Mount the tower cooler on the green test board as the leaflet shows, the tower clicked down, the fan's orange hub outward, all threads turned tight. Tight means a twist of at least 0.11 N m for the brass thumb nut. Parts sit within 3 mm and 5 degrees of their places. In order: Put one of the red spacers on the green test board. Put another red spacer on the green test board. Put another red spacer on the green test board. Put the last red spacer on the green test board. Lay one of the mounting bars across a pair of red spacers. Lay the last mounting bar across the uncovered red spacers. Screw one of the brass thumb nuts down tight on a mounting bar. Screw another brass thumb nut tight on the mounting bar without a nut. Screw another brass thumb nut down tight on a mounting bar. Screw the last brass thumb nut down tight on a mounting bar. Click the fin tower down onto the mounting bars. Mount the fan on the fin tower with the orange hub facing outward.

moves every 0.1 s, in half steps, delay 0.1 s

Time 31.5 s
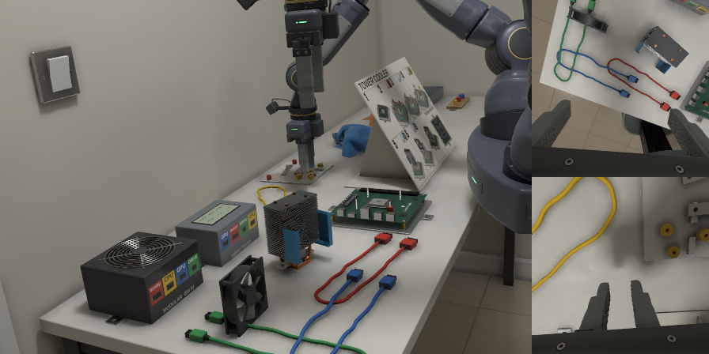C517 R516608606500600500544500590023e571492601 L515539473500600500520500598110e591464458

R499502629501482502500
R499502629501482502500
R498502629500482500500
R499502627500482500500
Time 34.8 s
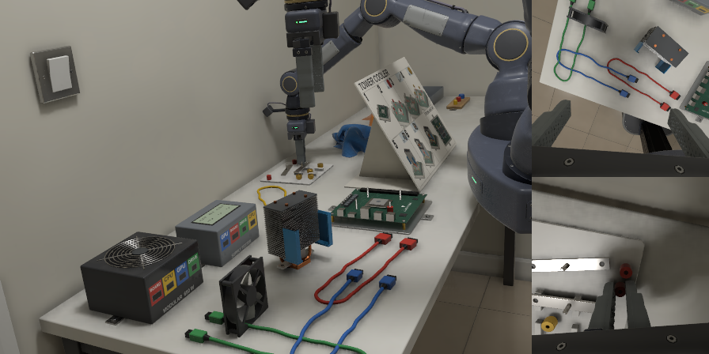C517 R515619657500600500521500598011e573515629 L515539473500600500520500598110e591464458

R502498499
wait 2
R502480499
R501460498
R502436491
R500424477
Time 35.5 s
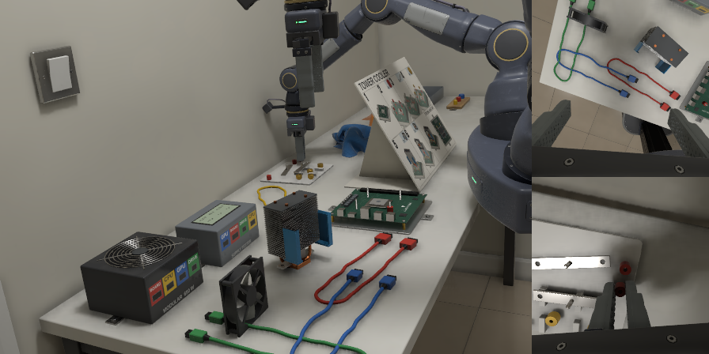C517 R515616657500600500521500598011e574513628 L515539473500600500520500598110e591464458

R500438446
R499468413
R499490388
R497496374
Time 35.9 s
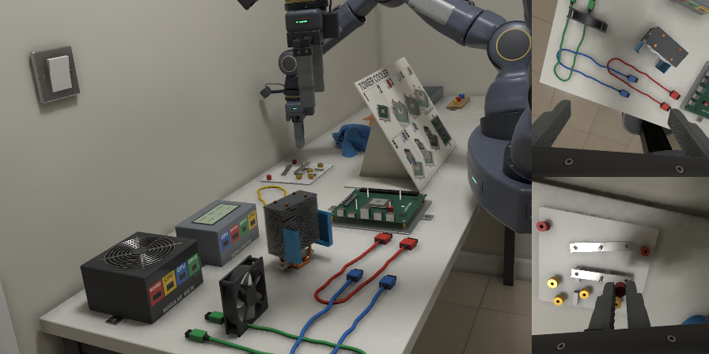C517 R515604646500600500521500598011e576502623 L515539473500600500520500598110e591464458

R498498370
R498498368
R498498370
R502500371
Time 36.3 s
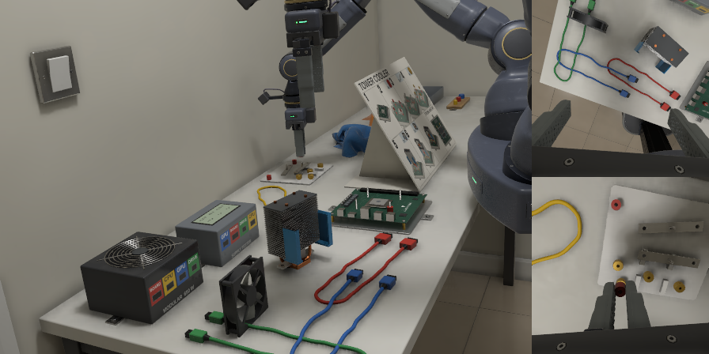C517 R514604620500600501521499598011e573494611 L515539473500600500520500598110e591464458

R519500377
R539498382
R568498401e519464462
R592498411e528458466
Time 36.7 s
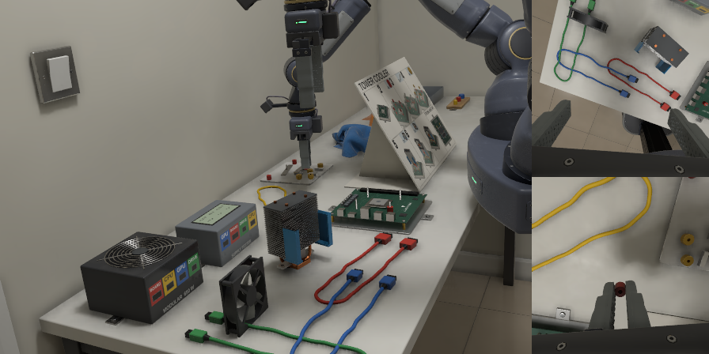C517 R517604594500600501521499598011e572489598 L515539473500600500520500598110e591464458

R605498422
R608498425
R609500427
R607500428
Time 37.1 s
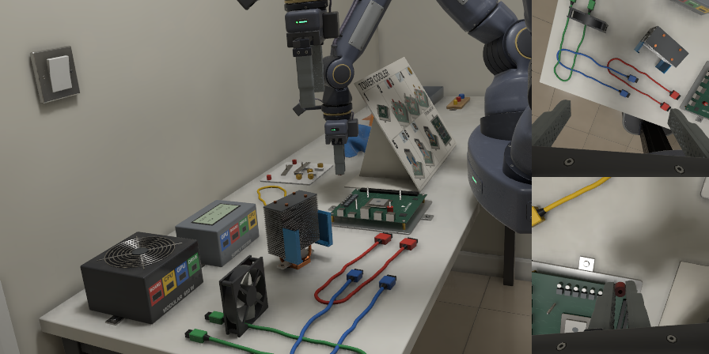C517 R537604577499600501521500598011e579480590 L515539473500600500520500598110e591464458

R605500430
R598502434
R574508451
R549514468
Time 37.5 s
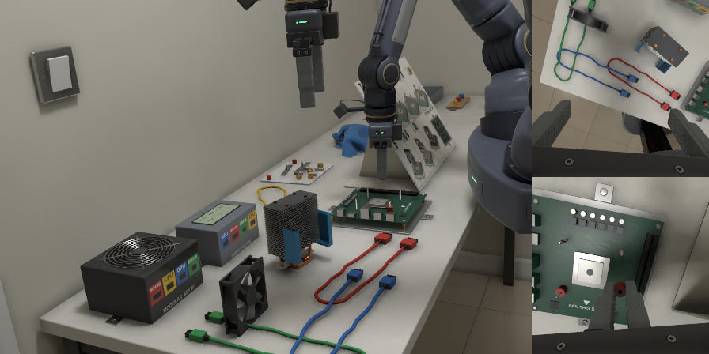C517 R558604562499600501521500598011e586473577 L515539473500600500520500598110e591464458

R523510486
R509504495
hold
hold
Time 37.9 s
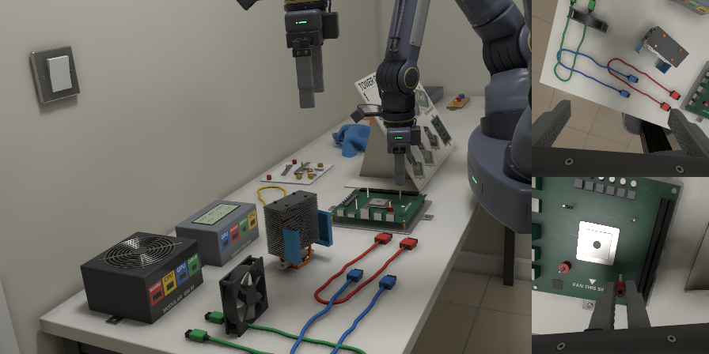C517 R565606558500600500521500598011e586473572 L515539473500600500520500598110e591464458

hold
hold
R501500502
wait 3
R502502501
R502506501
R502510501
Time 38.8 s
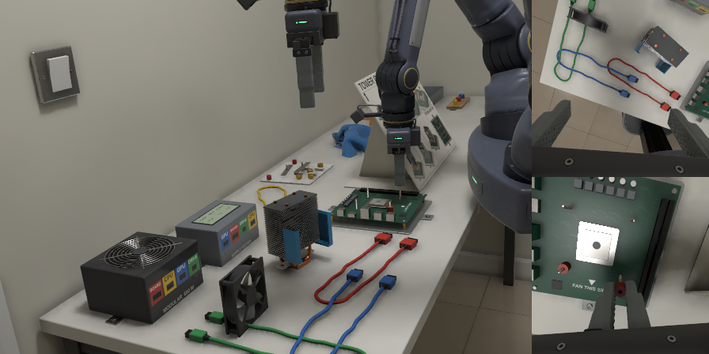C517 R565607558500600500521500598011e586474572 L515539473500600500520500598110e591464458

R502510501
R503510503
R502510501
R502512501
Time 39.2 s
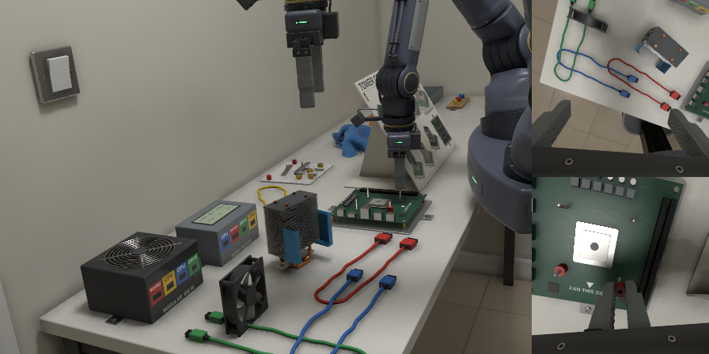C517 R565609558500600500521500598011e584475571 L515539473500600500520500598110e591464458

R502512501
R502512501
R502512501
R502512501
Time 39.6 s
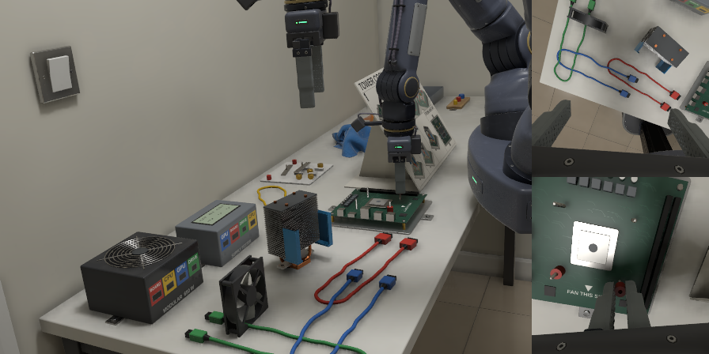C517 R565612558500600500521500598011e582477570 L515539473500600500520500598110e591464458

R502510501
R502510501
R502510501
R502510501
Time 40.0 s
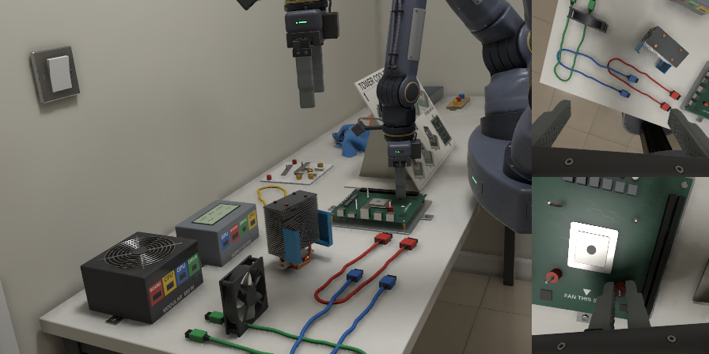C517 R565614558500600500521500598011e580479568 L515539473500600500520500598110e591464458

hold
hold
R502500501500500500510
R502500501500500500508
hold
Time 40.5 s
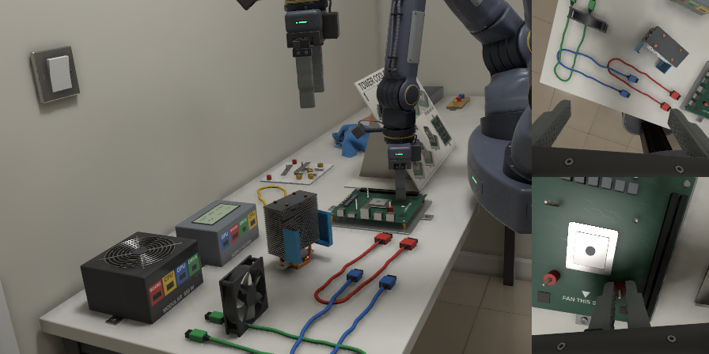C517 R565615558500600500521500598011e579480567 L515539473500600500520500598110e591464458

hold
hold
hold
hold
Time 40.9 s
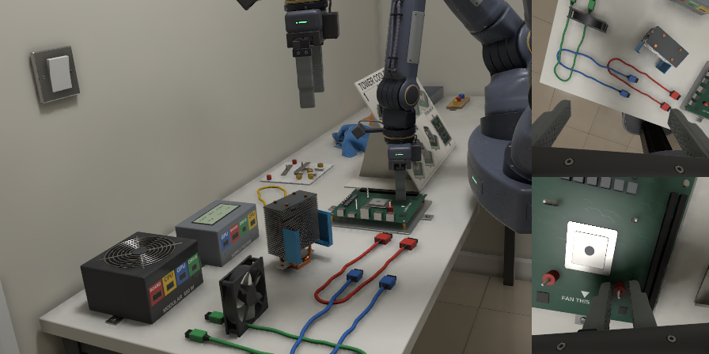C517 R565615558500600500521500598019e578480567 L515539473500600500520500598110e591464458

hold
R500482500
R499464502500500500504
R490454509
R476460519500502500500
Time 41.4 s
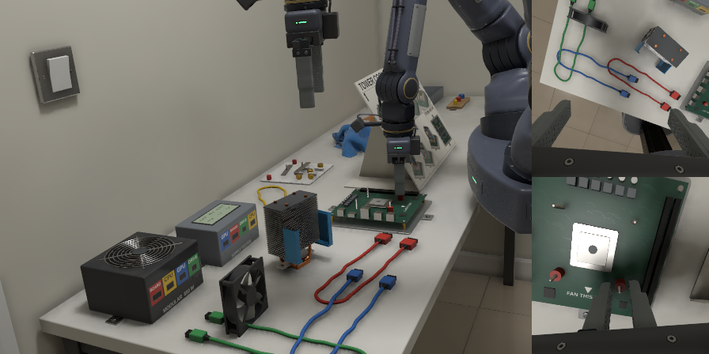C517 R564610558500600500521500598019e581477569 L515539473500600500520500598110e591464458

R446476537500506500500
R420492555500508500500
R402502566500508500500
R395504570500510500500
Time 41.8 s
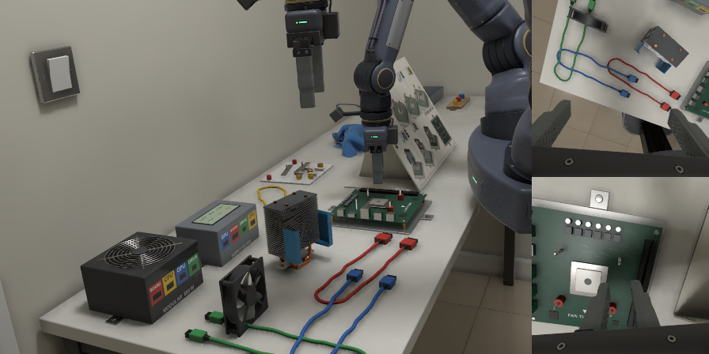C517 R551606567500600500525500597023e582476579 L515539473500600500520500598110e591464458

R395504572500510500500
R392502575501510502500
R398502581501510504500
R404502590502512506500
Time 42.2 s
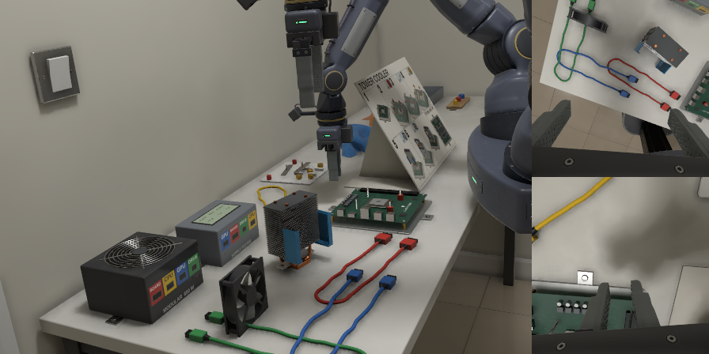C517 R529607582500600500532500595023e575484590 L515539473500600500520500598110e591464458

R411504601503512510500
R420502604505510511500
R424502610506510513500
R426502609506510513500
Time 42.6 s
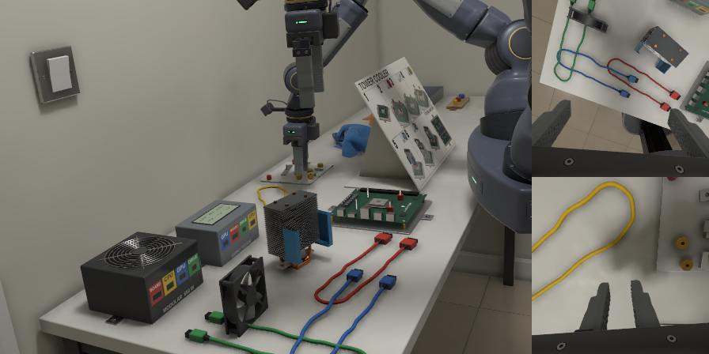C517 R510608603494600503539500592023e570493599 L515539473500600500520500598110e591464458

R429502604505510511500
R433500597505510511500
R451500571505506509500
R469500548504504507500
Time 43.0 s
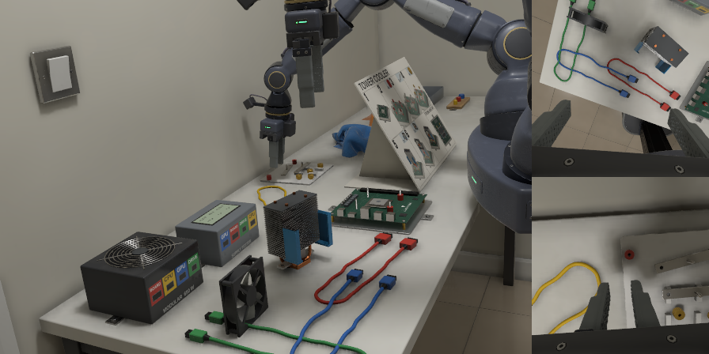C517 R496609624487599506546500589023e566503607 L515539473500600500520500598110e591464458

R485500523
hold
R502498499
R502498499500500500500
R502498499
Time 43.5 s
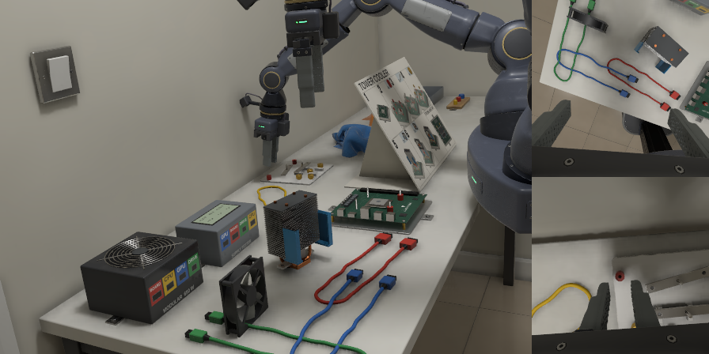C517 R493609628485599508547500588023e565507609 L515539473500600500520500598110e591464458

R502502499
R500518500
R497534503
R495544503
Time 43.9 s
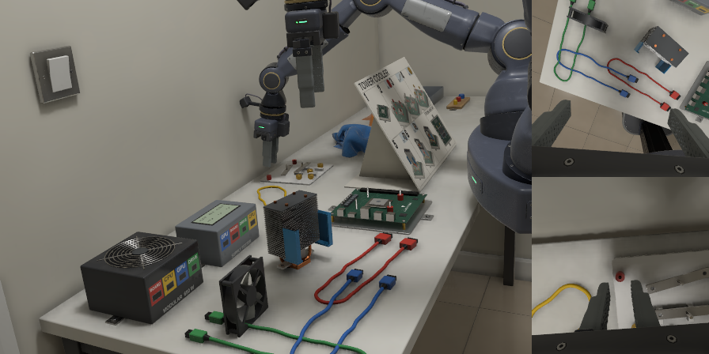C517 R492610629486599508547500588023e564508609 L515539473500600500520500598110e591464458

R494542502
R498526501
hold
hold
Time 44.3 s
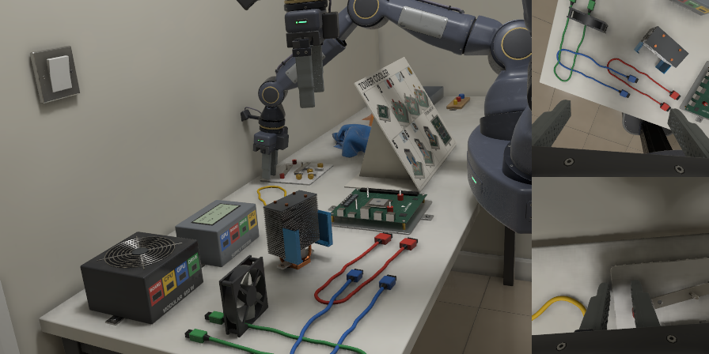C517 R491619629486599508547500588023e562514610 L515539473500600500520500598110e591464458

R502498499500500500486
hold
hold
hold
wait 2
